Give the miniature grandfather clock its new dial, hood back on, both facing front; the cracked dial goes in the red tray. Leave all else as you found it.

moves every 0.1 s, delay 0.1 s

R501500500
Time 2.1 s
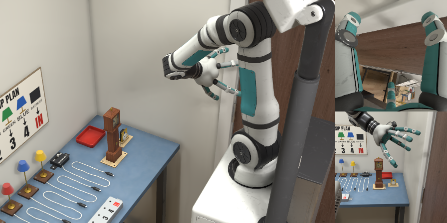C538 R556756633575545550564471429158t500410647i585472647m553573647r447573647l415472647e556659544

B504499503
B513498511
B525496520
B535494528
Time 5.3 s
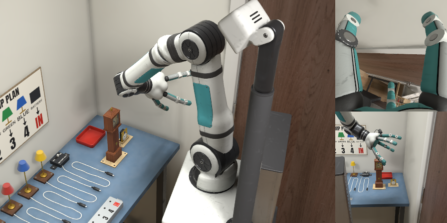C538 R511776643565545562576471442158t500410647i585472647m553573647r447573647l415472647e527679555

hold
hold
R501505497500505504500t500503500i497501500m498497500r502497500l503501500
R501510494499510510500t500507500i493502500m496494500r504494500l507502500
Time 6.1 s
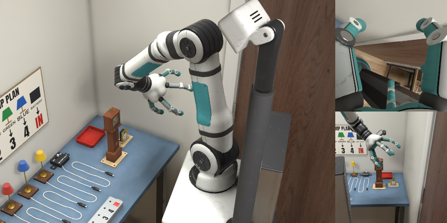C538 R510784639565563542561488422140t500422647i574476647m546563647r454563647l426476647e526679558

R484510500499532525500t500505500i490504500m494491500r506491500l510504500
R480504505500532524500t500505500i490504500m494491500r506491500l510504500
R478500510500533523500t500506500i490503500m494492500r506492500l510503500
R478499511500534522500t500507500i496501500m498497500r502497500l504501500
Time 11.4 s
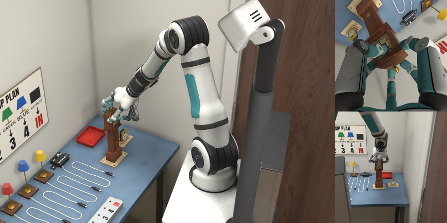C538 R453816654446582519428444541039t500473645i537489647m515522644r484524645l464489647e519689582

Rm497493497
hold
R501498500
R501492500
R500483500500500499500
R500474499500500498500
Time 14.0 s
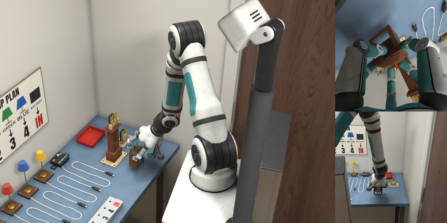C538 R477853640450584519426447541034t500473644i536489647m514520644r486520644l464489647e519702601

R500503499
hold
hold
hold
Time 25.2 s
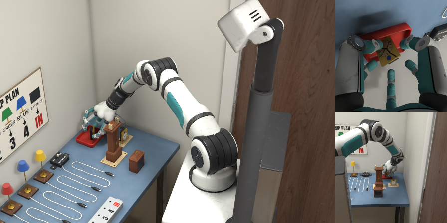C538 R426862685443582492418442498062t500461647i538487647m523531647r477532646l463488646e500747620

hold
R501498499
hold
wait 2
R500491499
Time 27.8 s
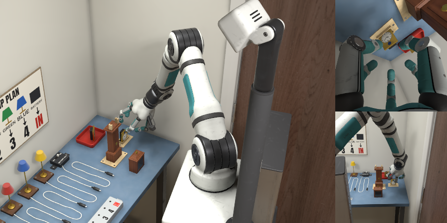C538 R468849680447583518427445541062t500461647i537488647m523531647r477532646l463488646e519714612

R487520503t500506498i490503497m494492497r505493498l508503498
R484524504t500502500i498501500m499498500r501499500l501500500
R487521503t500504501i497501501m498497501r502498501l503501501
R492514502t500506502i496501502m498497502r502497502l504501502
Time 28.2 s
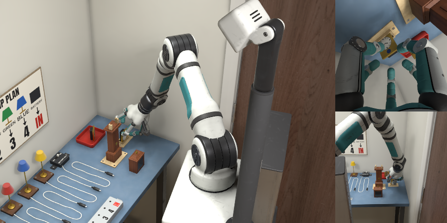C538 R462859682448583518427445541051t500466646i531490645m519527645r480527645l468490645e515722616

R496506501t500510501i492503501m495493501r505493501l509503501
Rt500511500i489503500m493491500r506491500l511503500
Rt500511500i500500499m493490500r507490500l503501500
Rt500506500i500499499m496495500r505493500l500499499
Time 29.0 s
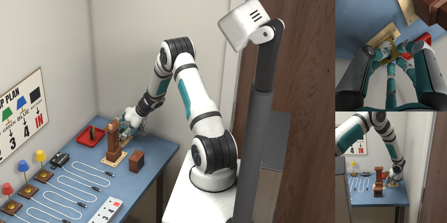C538 R460862683448583518427445541021t500482647i529491647m511515646r489516646l472491647e513725617

Rt500508496i483505493l517505493
Rt500503498i485504494m497494497r502495498l515503494
Rr500496499
Rt500502499m498494497l516502494
R501498498
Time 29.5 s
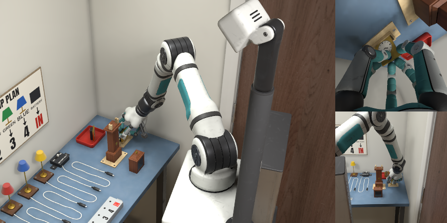C538 R460862683447583518427445541014t500485644i528492647m508513645r492513644l473493647e513725617

R501491498l516502493
R500483499500500499500i484503493m499494497
R500471499
R501461499500500501500r500497499
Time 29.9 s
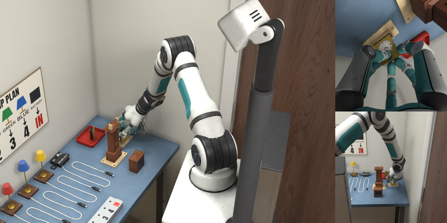C538 R460858683448583518427445541014t500485644i528492647m508513645r492513644l473492647e513723616

R501455499r499497499
R501451499500500501500m500494497l517503492
R500450498500500501500t500504498i482504492m499492496r500496498l518503491
R500450498500500502500t500503499i483503493m500493497r499497499l518503492
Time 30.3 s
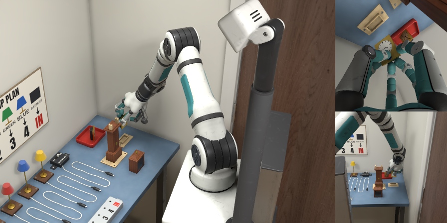C538 R460840683447583519428444541014t500485644i528492647m508513645r491513645l473492647e516711609

R499450494t500504498i482503492m499492496r500495498
R498450490501499501500t500505498i481504491m498490495r501494497l520504490
R496455481t500504498i482503492m499492496r500496498l519503491
R494462472500500501500t500505498i481504491m498491495r500495498l520504490
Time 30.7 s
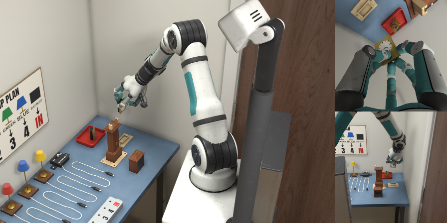C538 R459818681445582519429443541014t500486644i528492647m508513645r492513644l473492647e520699598

R491475462t500504498i482503492m499492496r499496499l519503491
R489488456t500503499i484503493m501493497r498497500l517503492
R490499457499500498500t500502499m501494498r498498500
R492504464
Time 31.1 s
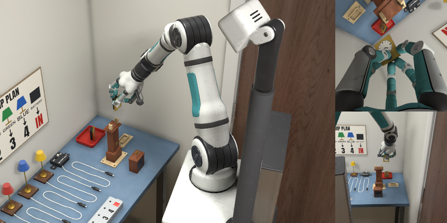C538 R455807666445581520429442541014t500486644i528492647m508513645r491513645l473492647e522689584

R494507477499499498500
R497507489499499498500
R500505496
R501502498
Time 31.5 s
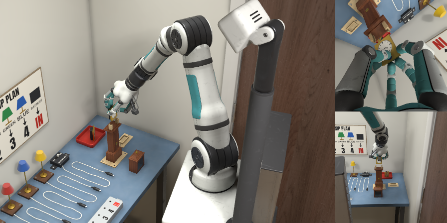C538 R453810655448583518427445541014t500486644i528492647m509513645r491513645l473493647e521687579

hold
hold
R501500499501501501500
R501501498502501503500
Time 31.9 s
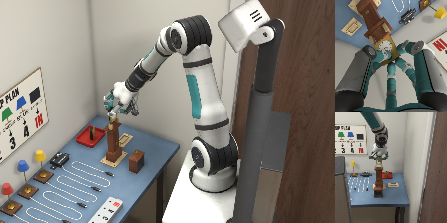C538 R453811654448583518427445541014t500486644i528492647m509513645r491513645l473493647e521687579

R501500497503501504500
R502500498504501504500
R502500498504501504500
R503502498503501503500
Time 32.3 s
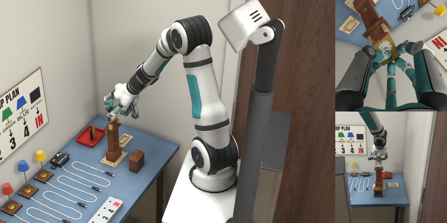C538 R453811654444580522431440540014t500486644i528492647m509513645r491513645l473493647e521686579

R502505499502501502500
R502509499502500501500
R501511500501500501500
R501512500
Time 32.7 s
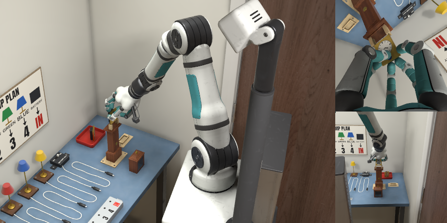C538 R453813653442577526433436538014t500486644i528492647m509512645r491513645l473493647e521687580

R501511499
R501509499
hold
hold
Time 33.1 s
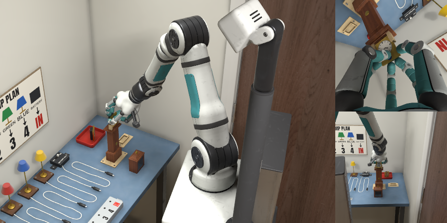C538 R453819654441577526433436538014t500486644i528492647m509512645r491513645l473493647e519689583

Ri482503491m499493496r500497499l519502491
Rt500501500i484503493m500494498r499498500l517502493
Ri487502495m500495498r500498500l514501495
Ri495501499m500498500r500499500l505500499
Rt500500499i501500500m500501500r499500500l500500499
Rt500499500r499501500l500500499
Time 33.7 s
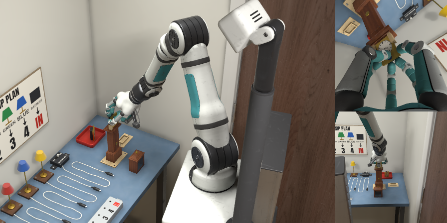C538 R453819653441577526433436538015t500486645i529492647m509513646r491514645l473493648e519689583

R500500500t500498500m501501500l499500500
Ri501499500r499501500l499499500
Rt500496500i503498500m503503500r497503500l497498500
Rt500490501i506497500m507509500r493508501l494497500
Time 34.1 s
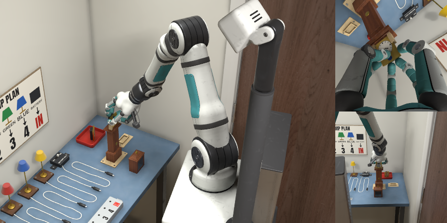C538 R453819654441577526433436538018t500484645i530492647m510514646r491515645l471493647e519689583

Rt500486501i508496499m511514500r489513501l493496499
Rt500484502i509496500m510513501r490513502l491496500
Rt500486501i509496500m508511501r492511501l491496500
R502497499i506498500l494498500
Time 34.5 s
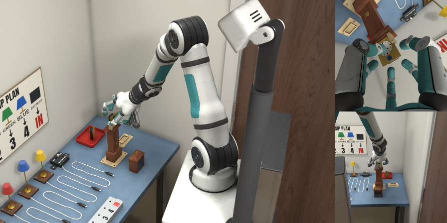C538 R453819654441577526433436538049t500468646i539488647m520527646r481527646l463488647e519689583

R506492497t500495500i502499499l498499499
R512486494t500497500i501500499
R521480489499500499500t500495500i504499500m503504500r497504500l497499500
R529479485499499498500t500492500i507498500m505506500r495506500l493497500
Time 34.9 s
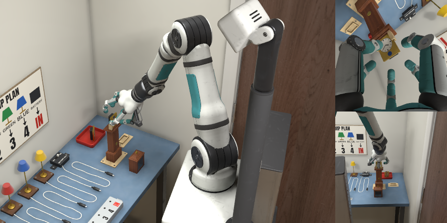C538 R457815652442577526433436539062t500461646i542486646m523532646r477532647l460487646e521687581

R538485481498499497500t500492500i507498500m505507500r495507500l493497500
R543492478496499497500i504499500l496498500
R544499478496499496500i501500500l499500500
R540509479496499496500i499500500l501501500
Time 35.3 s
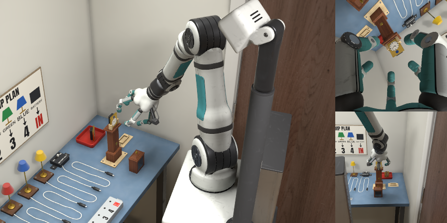C538 R474809644444580522430440540079t500452646i549484646m528538647r472538647l453484646e530681570

R532525483497499497500i498501500
R523538488498499497500i497501500
R514546493
R508547496499500499500
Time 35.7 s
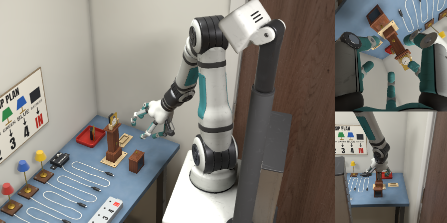C538 R486822637448583519427445541080t500452646i547485646m528539647r472539647l454485646e533682572

R503543498
R501535500
R501524499
R501513499
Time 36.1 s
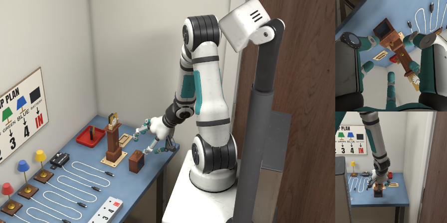C538 R487839636448584518427446541080t500452646i546485646m528539647r472539647l454485646e529691590

R500506499
R500502500
hold
hold
hold
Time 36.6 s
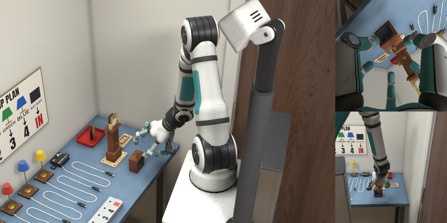C538 R487842636448584518427446541080t500452646i546485646m528539647r472539647l454485646e528693593

hold
R500500499
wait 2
R497505501m500499500r500499500
R493512502t500501500i498500500m499498500r501498500l502501500
R488519504500499500500t500505499i493502499m495493499r505493499l508502499
R485524506t500501500i499500500m499499500r501499500l501500500
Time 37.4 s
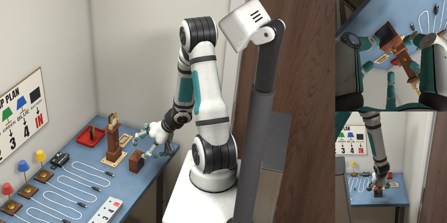C538 R486845637448584518427446541079t500452646i546485646m528538647r472538647l454485646e526696596

R485526506t500505500i494502499m496495499r504495499l506502499
R486524505t500500501i500500501m500500501r500500501l500500501
R489517503t500504500i496501500m497497500r503496500l504501500
R493511502t500506501i498501501m496495501r504495501l506502501
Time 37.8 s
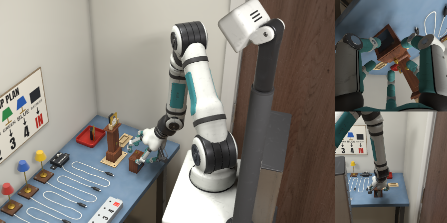C538 R479856640448584517427446541069t500456646i541487646m525534646r475534646l459487646e520705605

R497505500t500509500i501500500m494492500r506492500l509503500
Rt500511500m493491500r507491500l511504500
Rt500511500m493490500r507490500l502501500
Rt500511500m497495500r503495500l498499500
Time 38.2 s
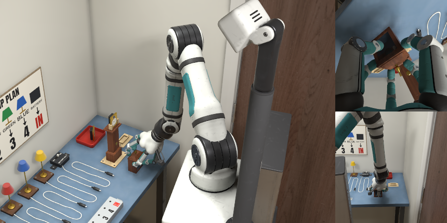C538 R477859640448584518427446541052t500465647i542487647m520528647r480528647l466489647e518708607

Rt500505500m500499500r499500500
Rt500501500m499498499r502497499l503501500
Rt500503498i493502498m495492496r506491496l510503497
Rt500508496i487504497m491487494r510486493l515505495
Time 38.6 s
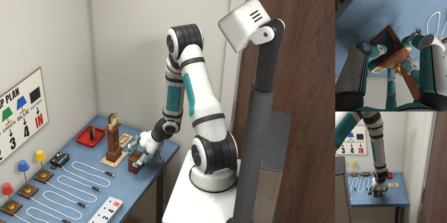C538 R477859640448583518427446541042t500473647i543486647m517524647r482526647l465489647e518708607

Rt500510495i483506496m490486493r510484492l516505494
Rl515505494
Ri485506495m493487494r507486493
Rr506485493
R501499500i485506495m495487494
R501491500500500498500
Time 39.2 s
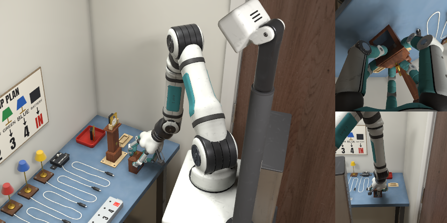C538 R477859640448583518427445541036t500475646i541486647m513521646r486523647l469490646e518708607

R500482500500500496500
R499470499500500497500
R500461498500500498500m497487495r506485493
R501453499
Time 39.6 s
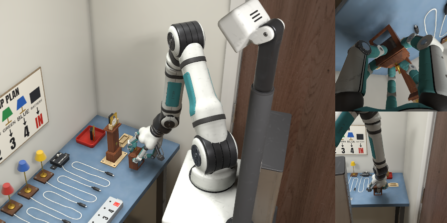C538 R477852640451585518425448541036t500474646i541486647m513521646r485523647l469490646e519701600

R501449500
R500447500
R500447499
R498446500
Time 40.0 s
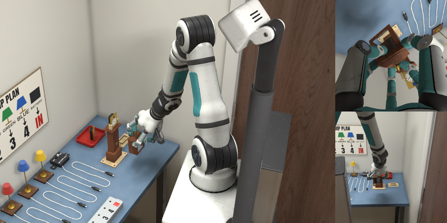C538 R477830640452586518424449541035t500474646i541486647m513521646r485522647l469490646e525687583

R496447502m499487495r505485493l515504494
R490449506
R482453510
R471464516
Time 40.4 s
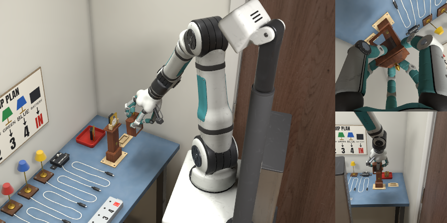C538 R475807641452586518424449540035t500474646i541486647m513521646r485522647l469490646e532680565

R463477522
R461491523m500487495r504485493
R465501520500501500500
R476506513
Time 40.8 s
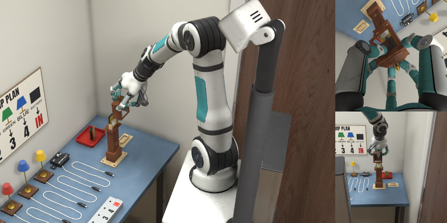C538 R460796650452586518424449541035t500474646i541486647m513521645r485522647l469489646e528681567

R488507507
R496505503i484506494m501487496r503485493l515505494
R499502501500500501500
hold
